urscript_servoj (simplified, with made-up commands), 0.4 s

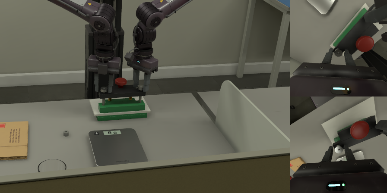R joints 66 30 -100 93 -68 -22 171, 408 -100 125, 0 0 -100, 35 94 0, 37. L joints 73 17 -109 88 -65 -15 -75, 409 41 125, 0 0 -100, -82 -57 0, 37. Torso joints 869. Base. Camera 1963 -413 917, -85 26 -46, 26 96 7
right: servoj([1.1577, 0.5158, -1.7472, 1.6231, -1.1950, -0.3812, 2.9901])
right: rq_move(169)
left: servoj([1.2791, 0.2960, -1.9104, 1.5353, -1.1369, -0.2653, -1.3022])
left: rq_move(169)
set_torso([0.869])
set_base([0.000, 0.000, 0.0000])

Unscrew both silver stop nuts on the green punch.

right: servoj([1.1579, 0.5142, -1.7464, 1.6228, -1.1968, -0.3804, 2.9920])
right: rq_move(255)
left: servoj([1.2792, 0.2935, -1.9098, 1.5327, -1.1383, -0.2635, -1.3020])
left: rq_move(254)
set_base([0.000, 0.000, 0.0003])
